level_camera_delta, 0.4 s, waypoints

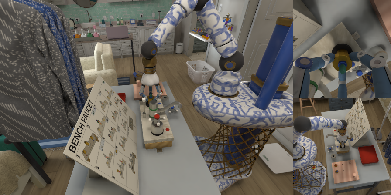R 4 431 643, 0 100 0, 88 0 48, 33, tips 0 -25 146, 23 12 146, -20 13 146. Base. Camera 536, -2 56 83, 100 4 0

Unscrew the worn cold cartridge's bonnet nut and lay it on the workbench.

R500496500500497500486t500511495i483491492m514492493 B500500500
